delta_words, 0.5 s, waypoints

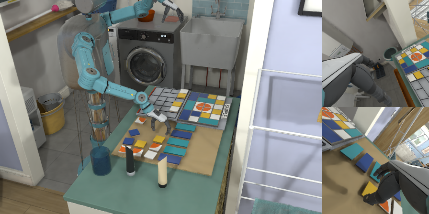R -12 1022 1419, 2 100 -1, 93 -2 -37, 63, tips 15 8 124, 21 86 126, 4 86 126. L 66 587 2004, 0 100 0, -100 0 4, 96, tips 15 12 123, 21 -106 124, 4 -106 125. Base. Camera 1084, -1 52 85, 100 1 0

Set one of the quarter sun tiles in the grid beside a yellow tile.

R left 28 down 10 near 86 cw 2 tipleft 1 open 1t500500500i500500500m500500500 L right 0 B500500500
